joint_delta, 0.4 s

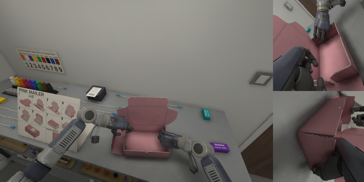R joints 63 23 -79 89 59 -49 -110, 532 -107 880, 74 4 -67, -10 99 -5, 10, tips 15 35 125, 21 60 126, 4 60 125, -13 58 122, -28 60 109. L joints 58 43 -75 92 77 -68 -55, 485 126 948, 13 -16 -98, -30 94 -19, 16, tips 16 -24 107, 17 -67 108, 7 -44 68, -10 -40 60, -21 -40 54. Torso joints 659. Base. Head 7 38. Camera 119 12 1534, 78 10 -62, 13 -99 0

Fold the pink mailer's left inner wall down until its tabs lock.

R499500500499500501500490t500510497i499495498m500496499r500496500l501495500 L543482477593388568427499t501498499i500499500m500500505r500500504l500500504 B500500500
